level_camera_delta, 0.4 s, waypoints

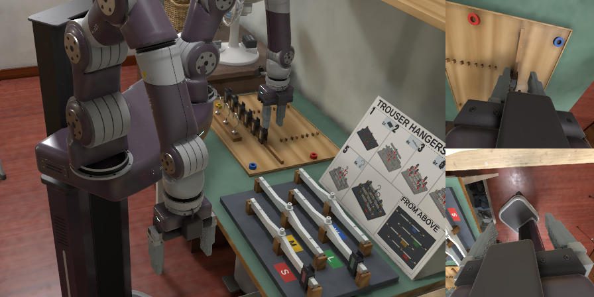R -36 720 761, 0 100 1, -86 0 -52, 94. L 198 816 1457, 1 100 -1, -92 0 -40, 36. Base. Camera 931, 3 53 85, 100 -6 0

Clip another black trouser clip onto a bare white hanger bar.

R500500501500500500500 L482519558501500500500 B500500500
